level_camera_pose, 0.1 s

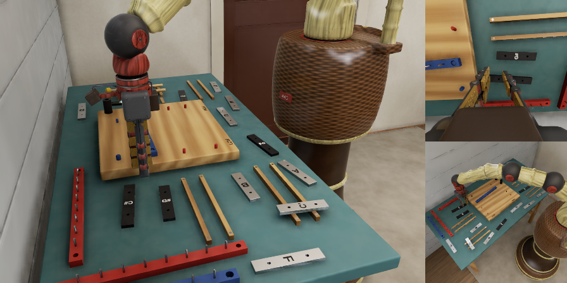R -160 415 706, 1 100 1, 27 0 -96, 33. Base. Camera 488, 0 46 89, 100 1 0
R460604427501600501527500404033 B500500500

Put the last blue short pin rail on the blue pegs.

B507515500
